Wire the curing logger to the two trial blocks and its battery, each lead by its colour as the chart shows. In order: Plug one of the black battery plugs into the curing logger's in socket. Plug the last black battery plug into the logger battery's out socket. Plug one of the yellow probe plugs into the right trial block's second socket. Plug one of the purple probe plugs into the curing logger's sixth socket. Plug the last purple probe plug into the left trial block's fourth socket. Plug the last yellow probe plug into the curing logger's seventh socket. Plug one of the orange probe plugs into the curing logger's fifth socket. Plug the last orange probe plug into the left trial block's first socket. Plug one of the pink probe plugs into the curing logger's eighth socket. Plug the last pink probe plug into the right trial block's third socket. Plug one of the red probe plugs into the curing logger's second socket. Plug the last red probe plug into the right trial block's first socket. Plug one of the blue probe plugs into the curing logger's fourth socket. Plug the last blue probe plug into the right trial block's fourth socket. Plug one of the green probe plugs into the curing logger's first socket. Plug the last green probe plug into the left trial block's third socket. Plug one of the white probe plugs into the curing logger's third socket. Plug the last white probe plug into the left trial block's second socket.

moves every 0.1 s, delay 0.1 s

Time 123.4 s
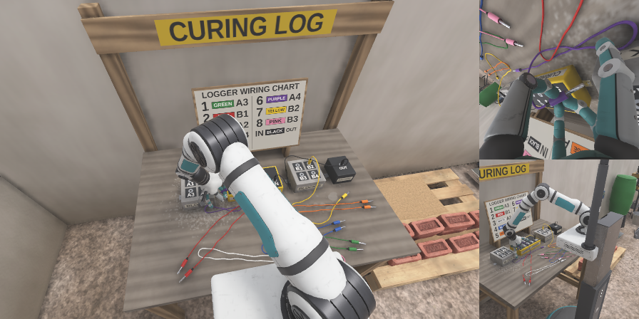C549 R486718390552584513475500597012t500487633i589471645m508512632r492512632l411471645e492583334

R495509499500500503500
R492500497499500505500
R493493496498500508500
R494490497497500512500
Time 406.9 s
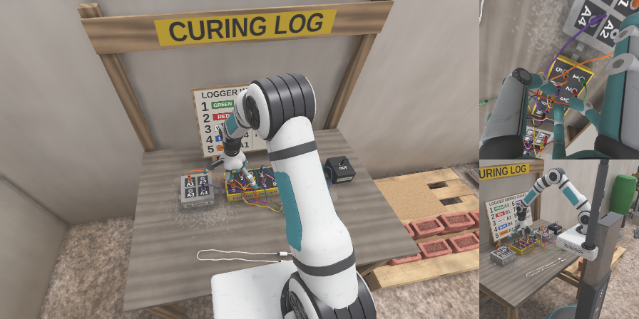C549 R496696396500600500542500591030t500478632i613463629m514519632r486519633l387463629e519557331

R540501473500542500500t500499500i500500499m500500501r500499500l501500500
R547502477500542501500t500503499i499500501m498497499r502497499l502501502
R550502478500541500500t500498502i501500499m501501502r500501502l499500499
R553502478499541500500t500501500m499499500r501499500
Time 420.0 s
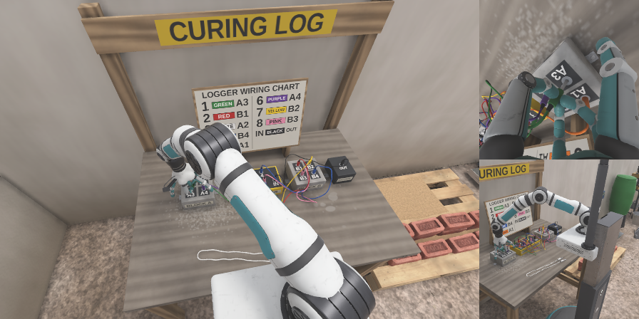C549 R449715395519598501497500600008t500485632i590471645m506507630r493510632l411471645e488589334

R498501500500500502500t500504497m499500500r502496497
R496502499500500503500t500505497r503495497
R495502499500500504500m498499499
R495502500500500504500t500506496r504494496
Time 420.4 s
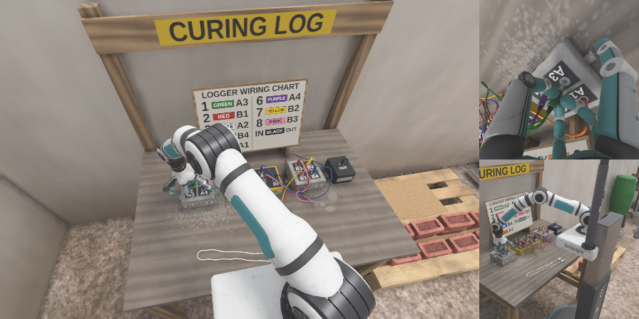C549 R448716395517599500497500600008t500486632i589471645m506507630r493511632l411471645e488590334

R496502500500500503500
R499502500500500502500
hold
hold
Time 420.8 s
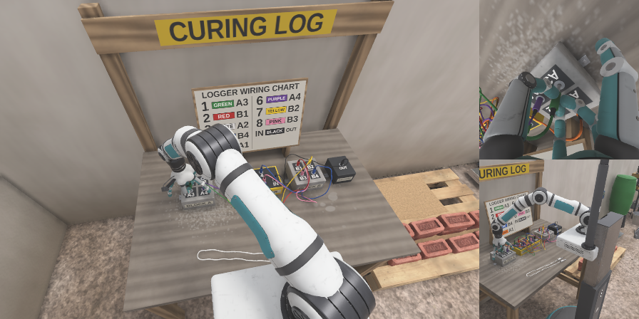C549 R445717396513599500497500600008t500486632i589471645m506507630r494511633l411471645e488590335

hold
hold
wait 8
R501502499500500502500
R501504499500500504500t500510493i502499499m496496496r505490492l498500499
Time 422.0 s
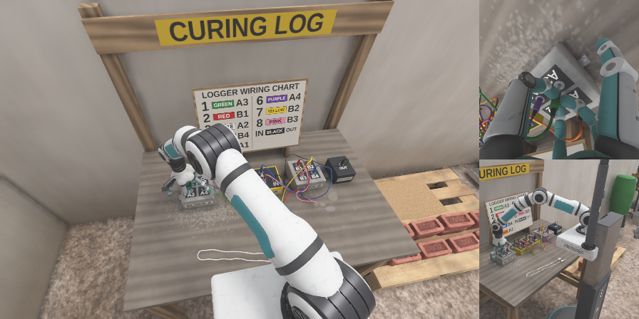C549 R445717396512599500497500600008t500486632i589471645m506507630r494511633l411471645e489590335

R502505499500500505500t500513490m494494493r507487489
R503505499500500504500i502500500
R503503499500500503500t500509493i506498497m496497496r504491492l494498497
R503501498500499502500t500502498i515495491m501504501r499498498l487496493
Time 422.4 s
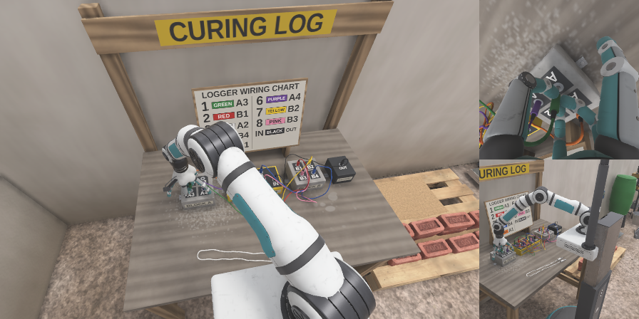C549 R445719396506600500497500600008t500486632i591470644m506506629r494511632l409471644e490589336

R504494497500500503500t500496500i516495489m504508503r495503500l482494488
R504486497500500503500t500495501i513496491m504509504r494504501l488496491
R503480498500500503500t500495502i509497493m503506503r495504501l489496491
R502482498500500503500t500498501i506498495r498502501
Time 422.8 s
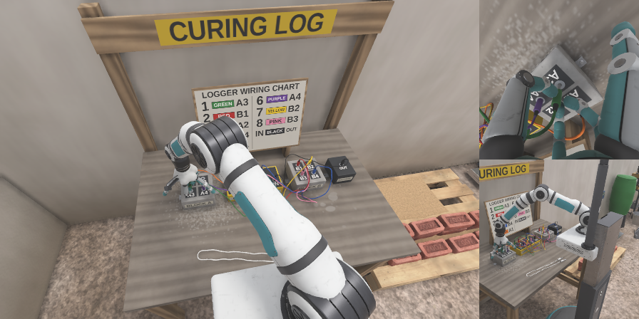C549 R446715395502600500497500600019t500482632i607465634m510514632r490514632l393465634e491585335

R501489499i504499496
hold
Rt500501500
Rt500502500m499499500r501498500
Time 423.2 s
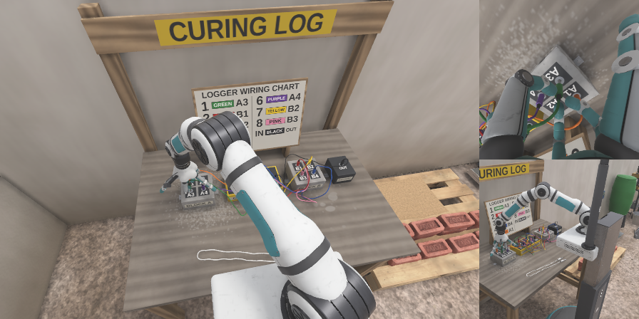C549 R446712395500600500497500600022t500481633i612464629m510515632r489515633l387463629e493581334

Rt500505500m497496500r503496500
Rt500505500r503496500
Rt500505500m497496500r504496500
Rt500505500m497496500r504495500
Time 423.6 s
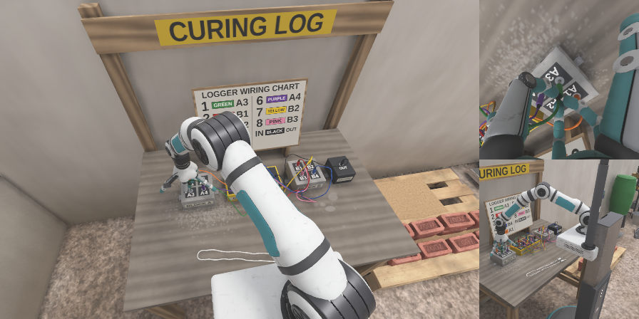C549 R446712395500600500497500600013t500486633i612464629m508512633r491512633l387463629e493581334

Rt500505500m497496500r503495499
Rm499498500r502497499
Rt500505496i500500501m497496496r504496496l501501501
Rt500506495i498500502m496495495r505495495l503501503
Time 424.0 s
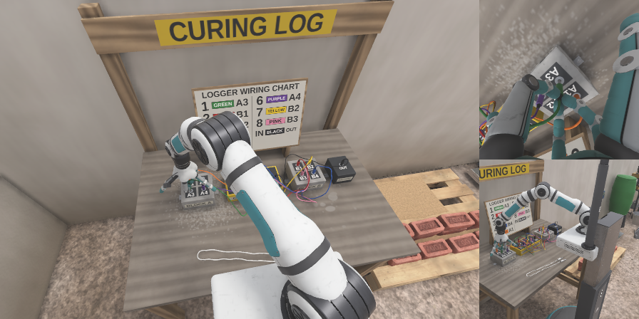C549 R446711395500600500497500600008t500489634i613464629m507510634r492510634l387463629e493581334

R501503499t500507495i496501504m496494495r505494495l504501503
R501507499t500507495i494502505m495494495l504501504
R502509499t500508494i494502505r505493494l504501503
R502510499i494502505m495493494l505502504
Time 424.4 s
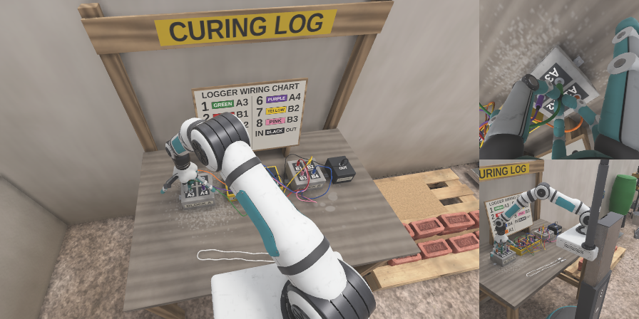C549 R446713395500600500497500600008t500489634i608465633m507510634r493510634l391465633e492582334

R502511499t500509494i494502504m494492494r506492494
R502514498t500509493i495502504m494492493r506492493l505502504
R502516499t500510493i496502503l505502503
R502514499
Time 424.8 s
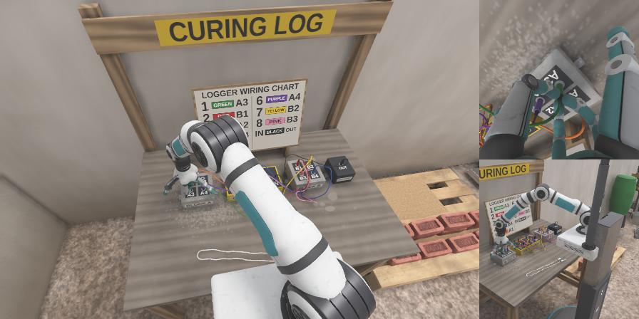C549 R445716395500600500497500600008t500489634i602467638m508510634r493509634l396466636e492584336

R502510499t500511492i497501502m493491493r507491493l504501502
hold
R502510499499500500500t500513491i497501502m493490492r507490492l503501502
hold
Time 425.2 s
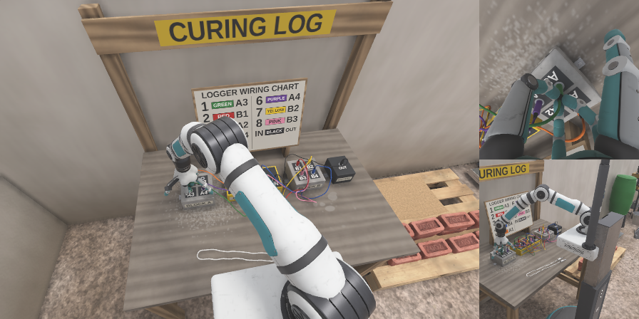C549 R445717396500600501497499600008t500488633i599468640m508510633r493509633l401468639e491585336

Ri497501502m492490491r508490491l503501502
R503509499
R503506499t500509493i503499498m495493494r505493494l497499498
R503502499t500500497i511496492m500500497r500500497l489496493
R502500499t500494499i515495488m503505499r496505499l485495489
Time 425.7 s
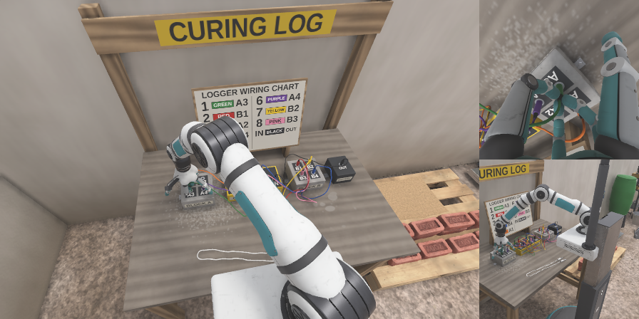C549 R445717395500600500497500600008t500488633i597469641m508510633r493509633l404469641e491585336

R502495499t500493500m504506500r496507500l487496490
R502480499t500493501i507497494
R502465498t500498501m501502501r499502501
R503453498500501500500t500497500m502503500r498503500
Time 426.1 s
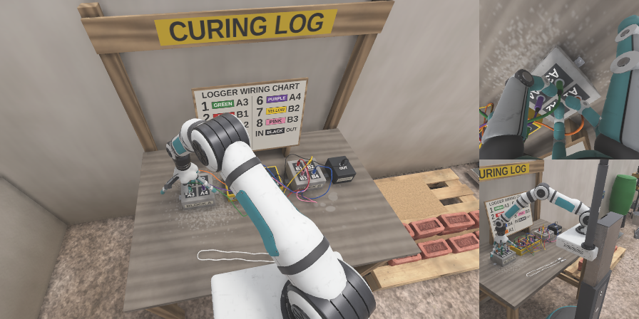C549 R446712395500600500497500600022t500481632i612463630m511515632r489515632l387463629e493583334

R508448497500504500500t500494500m504505500r496505500
R526458492500513500500t500491500m505507500r495507500
R545474486500523500500
R555489482500530500500t500497500
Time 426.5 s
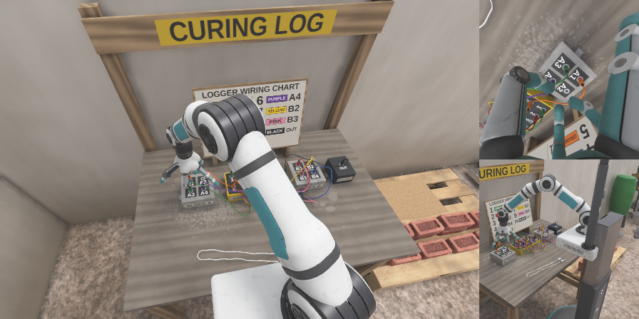C549 R454693392500600500511500599035t500474632i613463629m515520632r485520632l387463629e499567329

R558498482500533500500
R556501482499535500500
R553501483499536500500t500503500m499499500r501498500
R550501484500536499500t500505500m497496500r503496500
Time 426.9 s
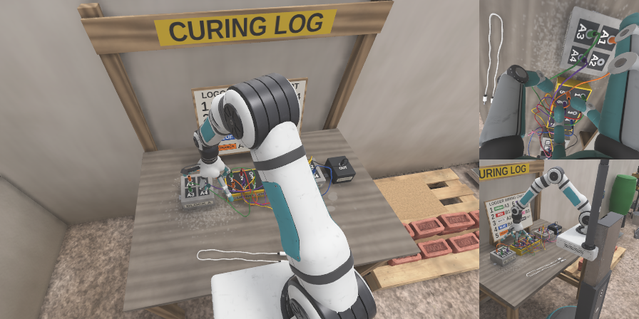C549 R477692385499600500558501581039t500472632i613463629m516522633r484522633l387463629e510555325

R548501484500535499500t500505500
R546501485500535499500t500504500m497496500r503496500
R545501486500536500500t500503498i499501501m498498498r502497498l501500501
R544500486500536500500t500500501i500501500m499499500r500499500l501500500
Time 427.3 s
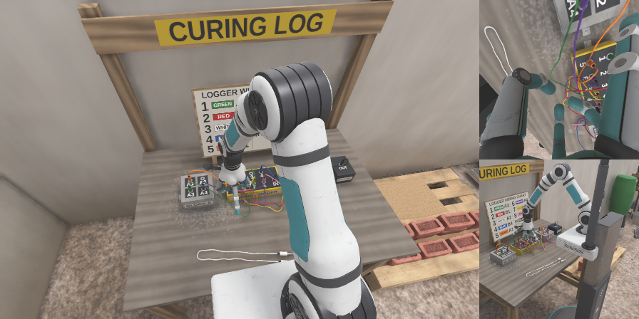C549 R497693378500600500592500540028t500478632i613463629m513518633r487518633l387463629e520549322

R544500486499535500500t500501499m499498499r501498499
R544501486499535500500t500505497i496501503m497495497r503495497l502501502
R543501486500536499500t500501500i501499499m500499500r501500500l498499498
R543501485500536499500t500499502m501501502r499501502
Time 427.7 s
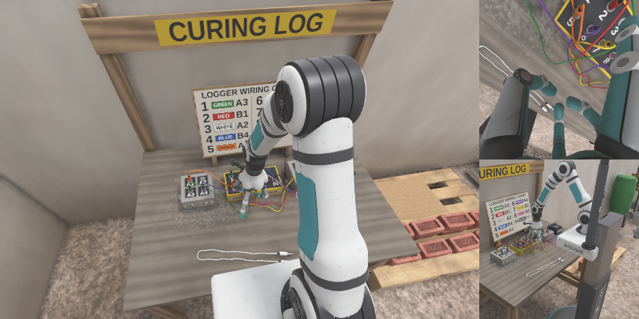C549 R516694372499600500599501486021t500481630i610464631m511515630r489515630l391465633e529545320

R544501486500535499500m501502502
R546501486500535500500r499501501l496499496
R546501485500535500500
R547500484500535499500
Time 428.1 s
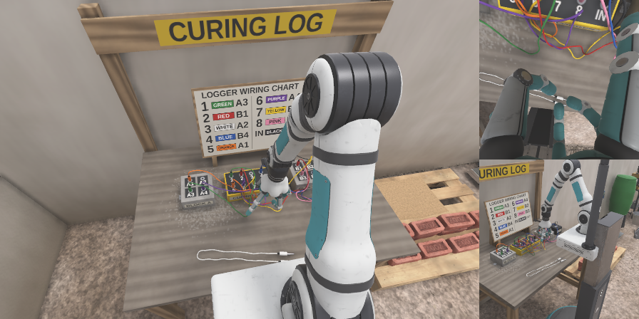C549 R535694367499600500578501437025t500479633i613463629m512516632r488517633l390464631e538543318

R549501484500536499500
R553501484500536499500
R556501482500535499500
R558501481500532500500
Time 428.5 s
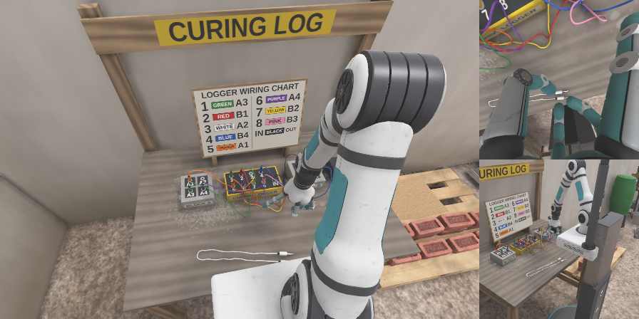C549 R557695360500600500533500406025t500479633i613463629m512516632r488517633l389464631e548541315

R557501482500529500500
R551501483499522499500
R542501486499514499500
R525501492500506499500
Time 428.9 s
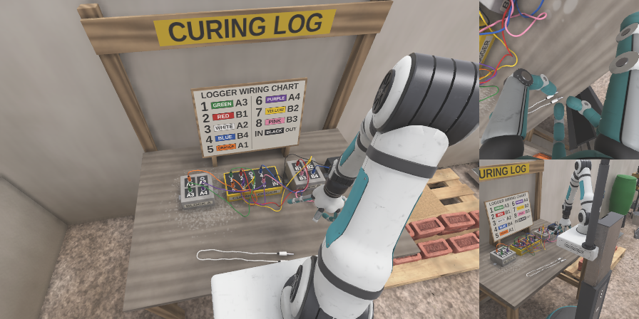C549 R580696352499600500495500400025t500479633i613463629m512517632r488517633l389464631e560541312

hold
R500499500
hold
hold
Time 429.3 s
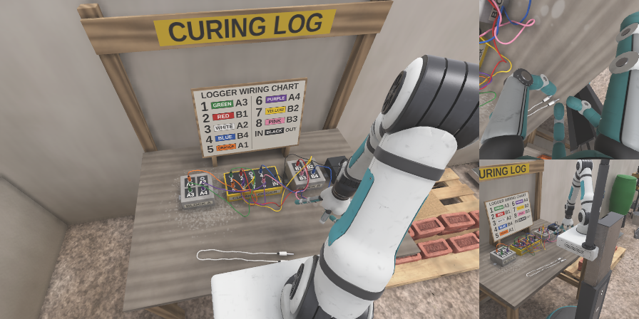C549 R584696351500600500492500400025t500479633i613463629m512517632r488517633l389464631e563542311

hold
R499500500
hold
hold
hold
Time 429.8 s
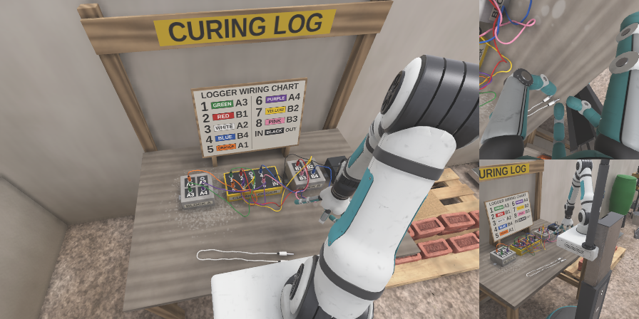C549 R584696351500600500492500400025t500479633i613463629m512517632r488517633l389464631e563542311

B499503500
B497511500
B493523500
B490534500
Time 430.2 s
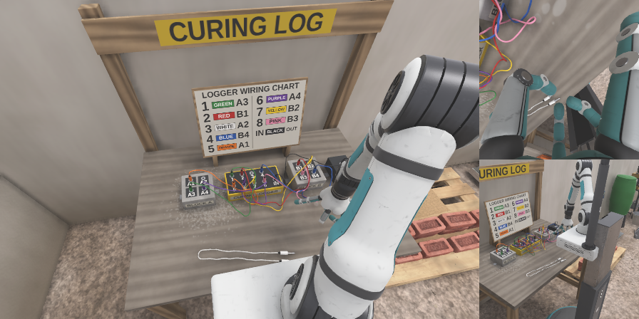C549 R583697351500600500492500400025t500479633i613463629m512517632r488517633l389464631e563542311

B487543500
B486548500
B486549500
B486546500
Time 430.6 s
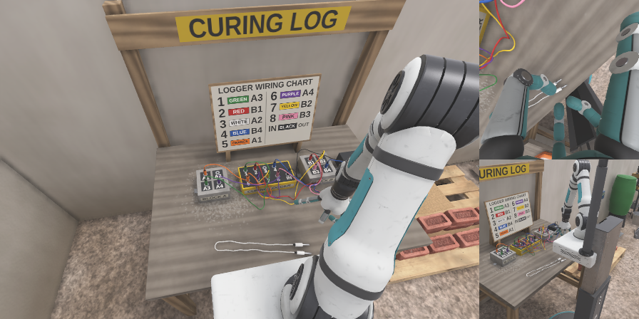C549 R583696351500600500492500400025t500479633i613463629m512517632r488517633l389464631e565542313

B488541500
B490533500
B493523500
B496511500
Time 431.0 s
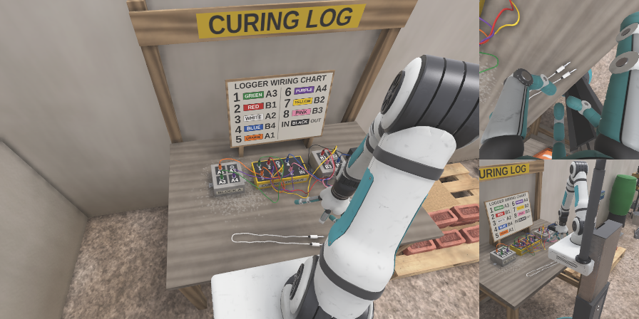C549 R584696351500600500492500400025t500479633i613463629m512517632r488517633l389464631e565542313

hold
hold
hold
hold
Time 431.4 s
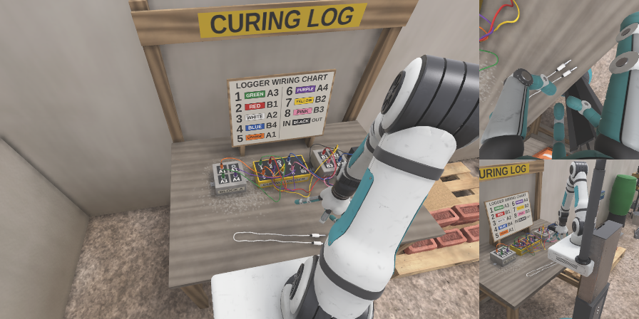C549 R584696351500600500492500400025t500479633i613463629m512517632r488517633l389464631e563542311

hold
hold
hold
hold
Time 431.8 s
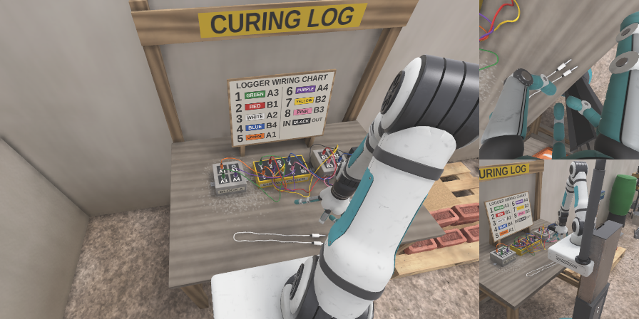C549 R584696351500600500492500400025t500479633i613463629m512517632r488517633l389464631e563542312

R498513498500499500500t500498500m502502500r499502500
R496529497t500494500m504505500r497505500
R495540497500498500500t500491500m505507500r495507500
R495543497500497500500t500490502m506509502r494509502
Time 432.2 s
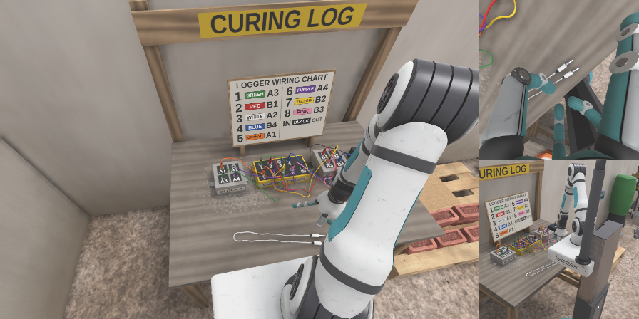C549 R582704351500600500493500400033t500475633i613463629m514519632r486519632l389464631e565545317

R494542497500497500500t500490505m506509506r493509506
R495536497
R497523497
R499509498
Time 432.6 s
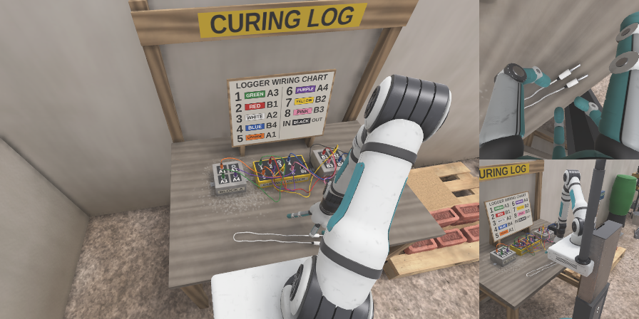C549 R580720350500600499497499400054t500465637i613463629m520528637r479528637l389464631e570558329

R499501498
hold
hold
hold
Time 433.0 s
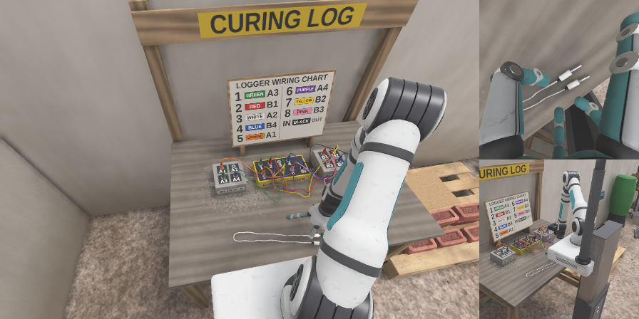C549 R580723349500600500497500400056t500464638i613463629m521529638r478529638l389464631e571560331

R504512501
R507525502
R507528502
R506525502
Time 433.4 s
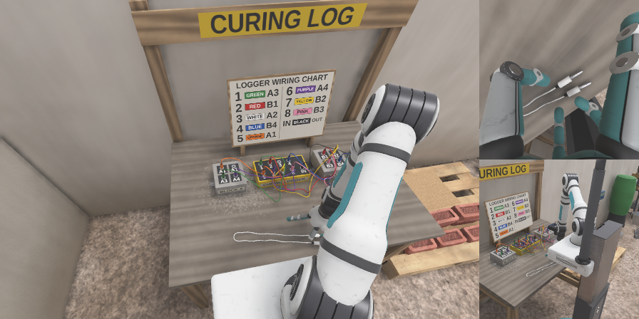C549 R582730350500600499497499400057t500464638i613463629m521529638r478529638l389464631e574565334

R504522501
R502518500500500500500
R501512499
R500507498499500500500
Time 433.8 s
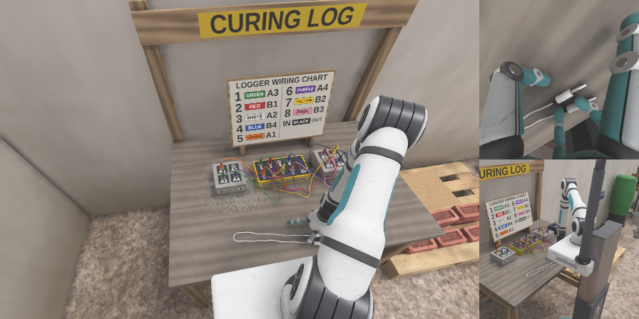C549 R583739351500600499497499400057t500464638i613463629m521529638r478529638l389464631e577575339

R500503494499500501500
R500500490499499501500
R500499488499500501500
R499500489499500501500t500502498m500499498r501499498l498499498
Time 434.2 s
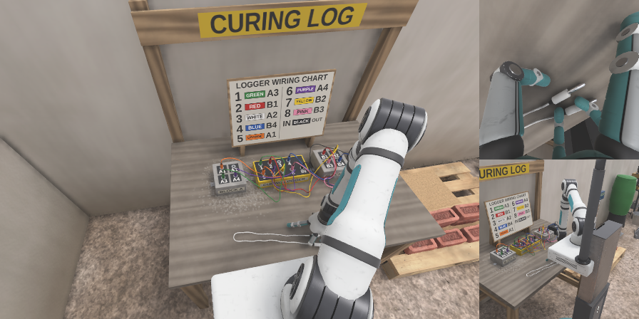C549 R583741348499600497497497400057t500464638i613463629m521529638r478529638l389464631e578577339

Rt500506495m498496494r503496494
R500502499500500500500t500509496m496494495r505494495
R500504501503500498500t500510497m494492497r506492497
R500504499505500497500m493491499r506492499
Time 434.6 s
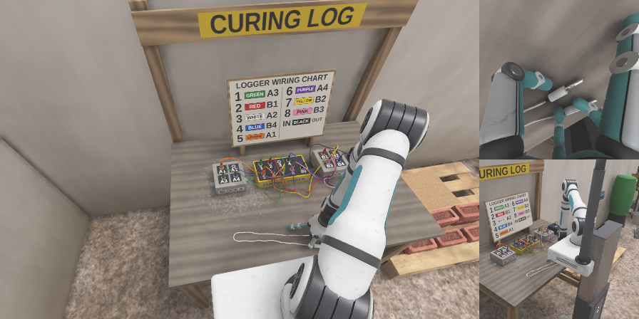C549 R583742347498600497497497400044t500471634i613463629m518525633r482525633l389464631e579577339

R499503498m497496499r503495499
Rt500502500m497496500r503496500
R500501500t500503500m497497500r503496500
Rt500501500m499500500r500501500
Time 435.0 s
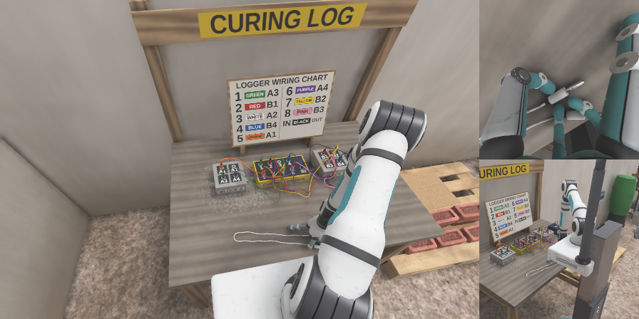C549 R583743347501600501497501400030t500477633i613463629m513518632r486518632l389464631e579578340

Rt500504498i498501502m499499498r501499498l500500499
Rt500506496i494502505m497497497r503497497l503501502
Rt500507496m497495497r504495497l506502505
Rt500504498i494502505m498497498r503496498l506502505
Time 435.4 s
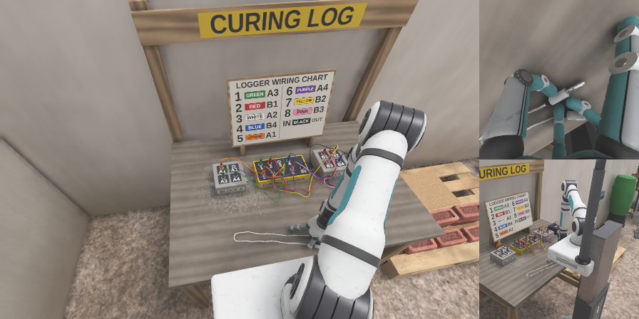C549 R583743347500600501497501400022t500482630i610464632m511515630r488516630l391464633e579579340

Rt500502499i494502505m498497499r502497499l507502505
Rt500502500i494502505r502498500l507502505
Ri494502505l507502505
Rt500502500i494502505m499498500r502498500
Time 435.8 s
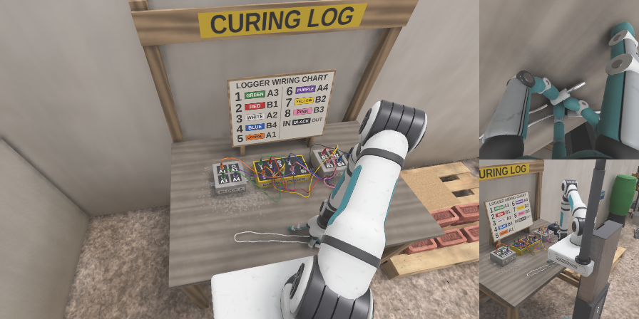C549 R583742347500600501497501400015t500485629i606465635m509512629r491513630l394466635e580578340

R500500499i494502504m498498499
R500500499t500503499i494502505m498497499r502497499l505502504
hold
Ri494502504
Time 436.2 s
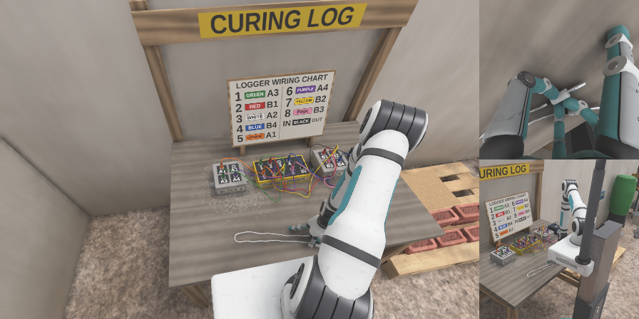C549 R583742347500600501497501400013t500486629i603466637m508512630r492512631l397466637e579578340

Rt500504499i495502503r502497498
Rl504501503
Ri496501503m498496498l501500501
R500503498t500502499i499500501m499498499r501498499l500499500
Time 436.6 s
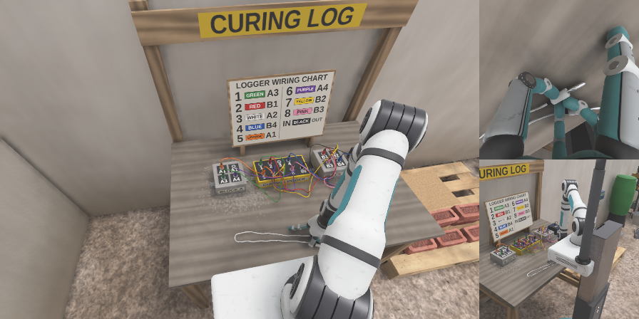C549 R583742347501600502497502400013t500487631i602467638m508512631r492512631l396467637e579578340

R500505498t500498500i504499497m501500500r499500500l498499498
Rt500499501i510497492m501500501r499500501l492497493
Rt500501500i506498495m500498500r500499500l494498495
Rt500505498i499500500m498497498r502497498l499500499
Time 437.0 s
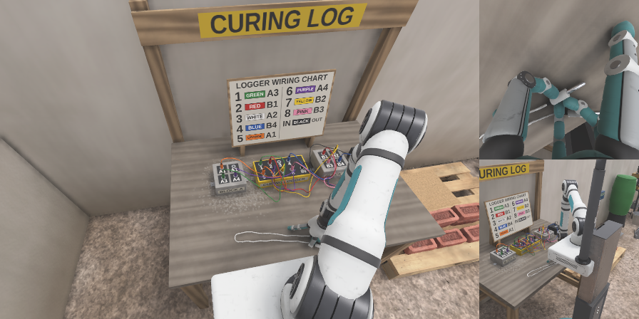C549 R583742347501600502497502400014t500485630i607465635m508512631r491512631l393465635e580578340

Rt500506497i494502505m497496497r503496497l505502504
Ri494502505l506502505
Ri494502505l506502505
Rl506502505
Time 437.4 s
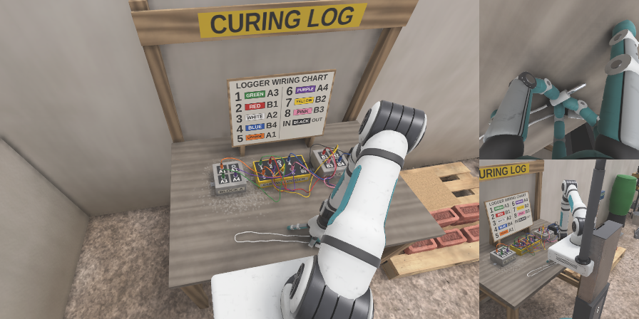C549 R583743347501600501497501400012t500487630i607465634m508512631r492512631l391465633e580579340

Ri494502505r502496498
hold
R500500498
R500490498500500500500i493502505l506502505
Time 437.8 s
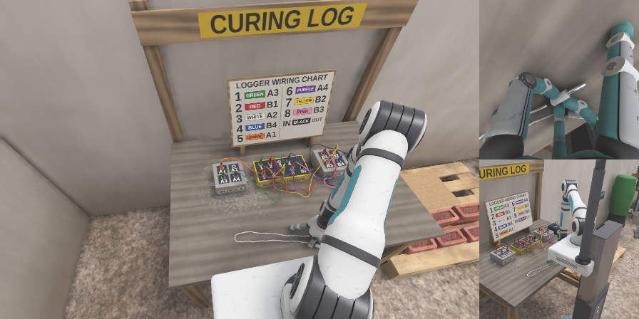C549 R583743347501600501497501400012t500487631i606465635m507512631r492512631l392465634e580578340

R500476498501499499500
R500462499500496500500t500504498m499496498r502497498l506502504
R497452499499491501500t500503499i497501502m499497499r501498499
R489448501499486500500t500503498i496502502
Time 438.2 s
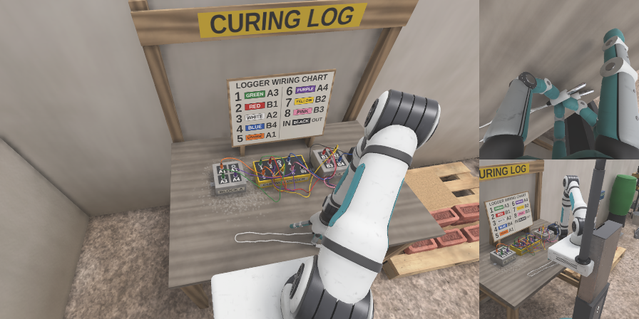C549 R583731347501600502502502400012t500486631i599467640m508512631r492512631l400467639e577569335

R478450503499481500500t500504497m498497498r502497498l504502503
R462465506498477500500t500505496i497501502m498496497r502496497l505502503
R448482508498475500500i496501502l504501502
R441493510496473500500t500506496m498495497l501500500
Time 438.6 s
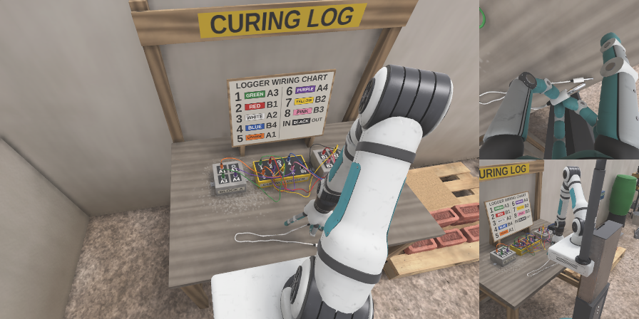C549 R571713349501600500531500405012t500486631i595469642m508512631r492512631l405469643e564552326

R440498511493471500500i498501501l502501501
R440500511490470500500i498501501l503501502
R440500511489470501500
R440499511488469502500
